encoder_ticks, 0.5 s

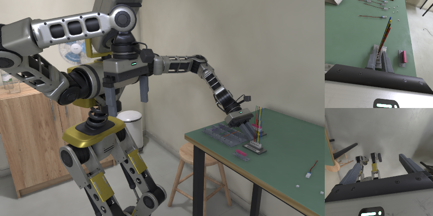R joints 149 49 -125 100 -53 98 -138, 387 -259 314, 0 0 -100, 0 -100 0, 110. L joints 82 63 -104 102 -138 22 -132, 572 253 48, 74 -32 -59, -39 -92 0, 16. Torso joints 325. Base. Camera 820 -722 534, -54 76 -35, 82 57 -3
3745,2609,629,3188,1444,3164,478,110,2981,2768,862,3207,472,2298,550,16,325,0,0,2048

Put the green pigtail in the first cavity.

3745,2609,629,3188,1444,3163,478,110,3023,2809,851,3267,550,2362,543,16,325,0,0,2048
